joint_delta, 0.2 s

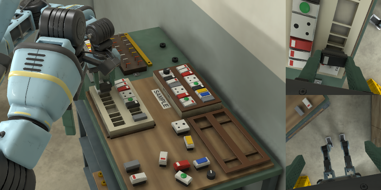R joints 143 18 -71 89 -64 115 -99, 427 -62 359, 0 0 -100, 0 -100 0, 110. L joints 114 81 -82 119 -89 94 -26, 406 412 93, 0 0 -100, -90 -44 0, 44. Torso joints 389. Base. Camera 628 -751 934, -6 79 -60, 100 6 -2

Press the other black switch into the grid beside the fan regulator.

L497504500501501500477490
